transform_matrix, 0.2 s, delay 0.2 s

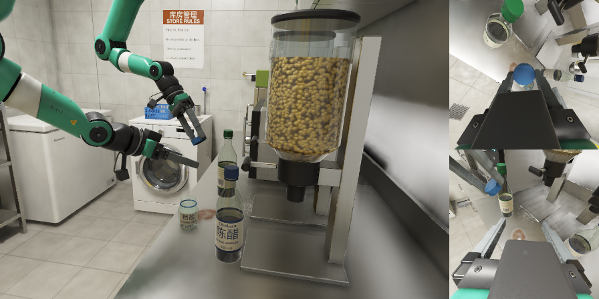R 178 1 195, 60 67 -44, 75 -67 0, 80. L 175 136 226, 55 -20 -81, 58 -61 55, 46. Base. Camera 404 -693 431, -16 95 -27, 98 18 3
right matrix: 0.292 0.746 0.599 0.178 0.328 -0.666 0.670 0.001 0.898 0.001 -0.439 0.195; gripper: 0.080
left matrix: 0.601 0.576 0.553 0.175 0.769 -0.606 -0.205 0.136 0.217 0.549 -0.807 0.226; gripper: 0.046
base: 0.000 0.000 0.000

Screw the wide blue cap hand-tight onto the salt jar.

left matrix: 0.601 0.576 0.554 0.176 0.769 -0.606 -0.204 0.136 0.218 0.548 -0.807 0.226; gripper: 0.036
base: -0.015 -0.033 0.000
